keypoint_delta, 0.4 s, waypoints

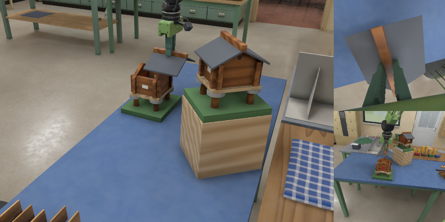R 22 436 1204, 0 100 0, -46 1 -89, 15. Base. Camera 676, 1 49 87, 100 -2 0

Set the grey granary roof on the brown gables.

R435501532491499487507499513 B500500500
